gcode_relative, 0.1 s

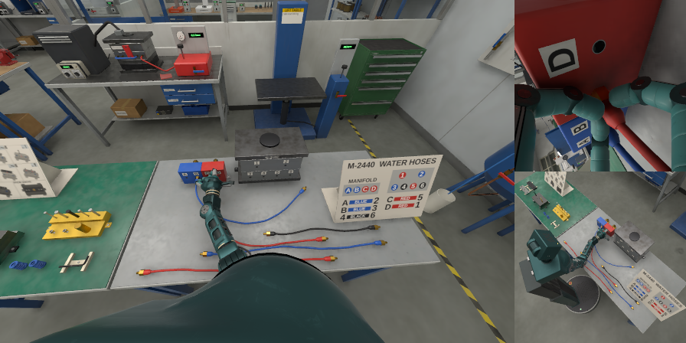R 567 381 58, 68 56 -47, -69 28 -67, 11, tips 0 -6 127, 16 9 136, -16 9 136. Base. Camera 100 17 767, 62 14 -78, 22 -98 0

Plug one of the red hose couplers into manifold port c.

G91 G1 X-5.3 Y-0.9 Z0.0 A0.0 B0.0 C0.0 S0.0
M100 (base) 0.4 0.0 0.0
